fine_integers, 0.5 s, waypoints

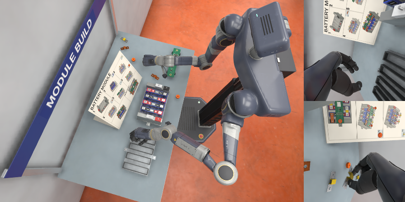R 505 -233 88, 13 -63 -77, 98 21 0, 4, tips 15 33 124, 16 59 125, 7 45 63, -10 42 56, -22 42 51. L 543 348 172, 35 49 -80, -82 58 0, 29, tips 15 -25 124, 23 -68 125, 6 -69 125, -10 -40 66, -22 -39 60. Base. Camera 510 481 1244, -4 -33 -94, -100 -3 5
50521,-23333,8840,15893,19781,-5846,406,1508,3276,12435,1612,5851,12540,662,4514,6312,-995,4246,5616,-2224,4172,5106,54300,34795,17180,-11712,22552,3888,2922,1501,-2455,12432,2331,-6818,12536,617,-6935,12524,-1023,-3984,6621,-2175,-3868,6000,0,0,0

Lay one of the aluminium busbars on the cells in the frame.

50672,-9431,12356,10811,22430,-3977,0,1620,4522,12065,1780,4625,12098,659,4481,6306,-996,4343,5544,-2196,4212,5102,54288,34789,17176,-11712,22552,3889,2933,1516,-2470,12432,2335,-6823,12534,618,-6919,12518,-1028,-3981,6611,-2150,-3862,6003,-18,7,0
